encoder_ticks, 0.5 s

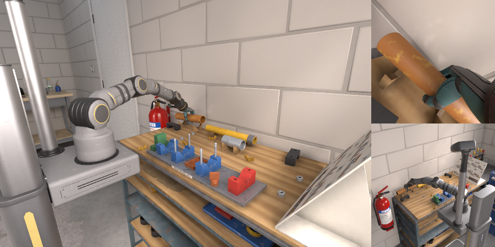R joints -26 69 -14 45 -12 25 35, 710 204 60, 14 0 -99, 99 0 14, 17, tips 13 21 103, 18 54 104, 4 46 105. Torso joints 574. Base. Camera -130 -712 411, 63 72 -28, 75 -66 -4
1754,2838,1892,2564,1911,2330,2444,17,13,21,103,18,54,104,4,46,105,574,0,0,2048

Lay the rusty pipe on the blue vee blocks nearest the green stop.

1736,2773,1868,2550,1914,2433,2479,1,14,36,99,17,44,101,3,38,102,574,0,0,2048
